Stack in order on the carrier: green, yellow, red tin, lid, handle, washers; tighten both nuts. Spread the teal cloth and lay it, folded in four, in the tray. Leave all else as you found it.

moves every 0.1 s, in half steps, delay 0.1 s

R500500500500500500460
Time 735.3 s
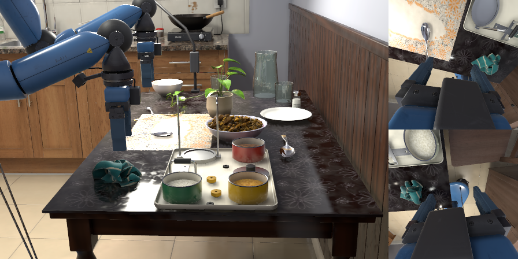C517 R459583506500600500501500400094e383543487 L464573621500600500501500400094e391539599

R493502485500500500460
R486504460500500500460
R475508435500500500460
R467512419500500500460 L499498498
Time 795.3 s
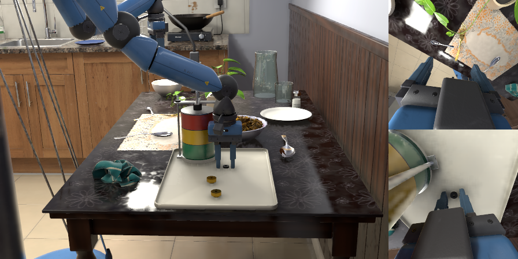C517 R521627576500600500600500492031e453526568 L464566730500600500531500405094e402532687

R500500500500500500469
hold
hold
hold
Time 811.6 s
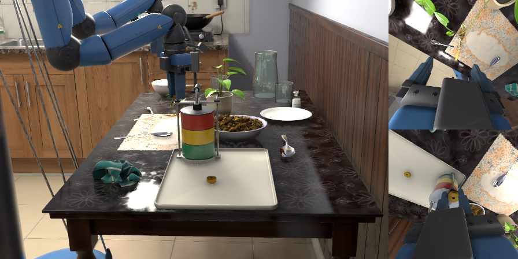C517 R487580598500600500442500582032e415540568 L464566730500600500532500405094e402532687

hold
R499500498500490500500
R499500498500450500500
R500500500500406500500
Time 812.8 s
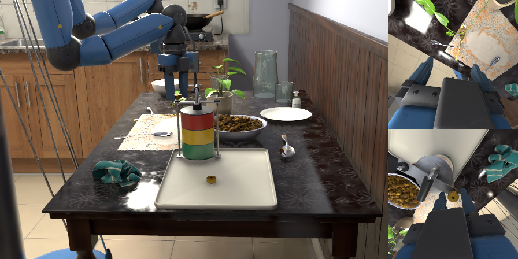C517 R487580598500600500428500431038e415540568 L464566730500600500531500405094e402532687

R500498500500382500500
R500500500500382500500
R500500500500382500500
R500500500500382500500
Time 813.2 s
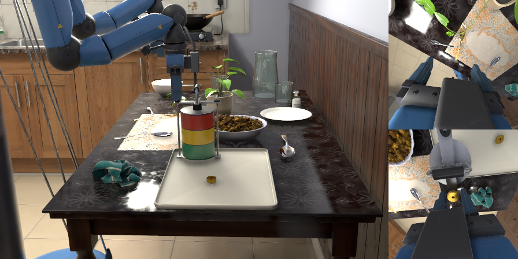C517 R487580598500600500509500400038e415540568 L464566730500600500531500405094e402532687

R500500500499382498500
R500500500499382498500
R498498501500382500500
R500498500500382500500
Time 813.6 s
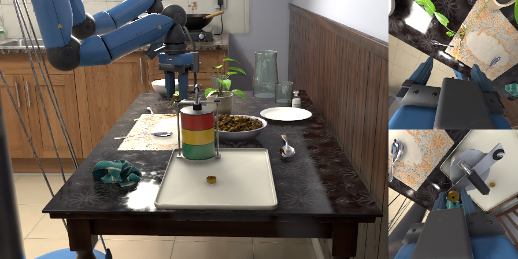C517 R487580598500600500584500445038e415540568 L464566730500600500531500405094e402532687

R500500500500382500500
R499500498499380498500
R499500498499382498500
R500500500500382500500
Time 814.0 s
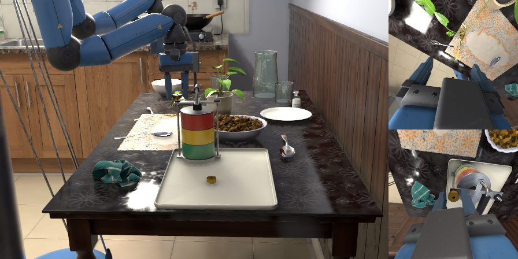C517 R487580598500600500595500532038e415540568 L464566730500600500531500405094e402532687

R500500500500382500500
R500498500500382500500
R500498500500382500500
R500500500500390500500
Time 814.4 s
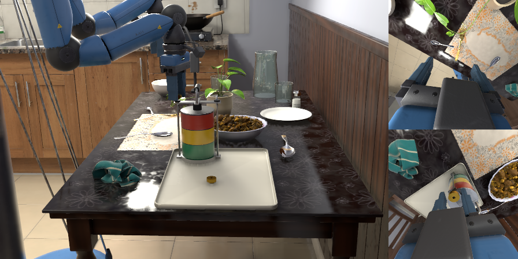C517 R487580598500600500534500594038e415540568 L464566730500600500531500405094e402532687

R500500500500430500500
hold
hold
hold
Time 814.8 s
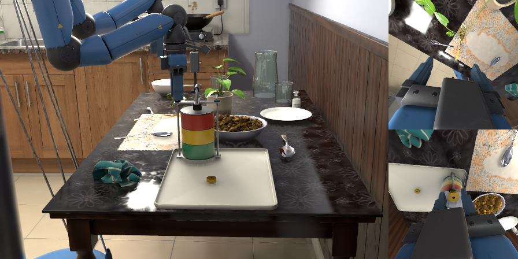C517 R487580598500600500482500598038e415540568 L464566730500600500531500405094e402532687

R499500498499500498478
hold
R498500501500500500500
hold
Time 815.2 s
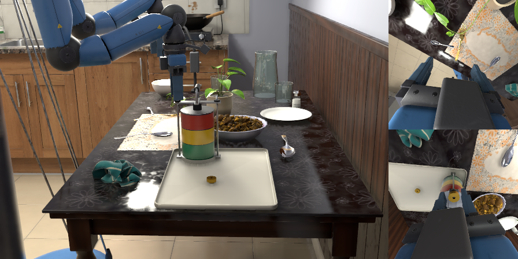C517 R487580598500600500482500598038e415540568 L464566730500600500531500405094e402532687

hold
hold
R500500500500528500500
R500500500500574500500
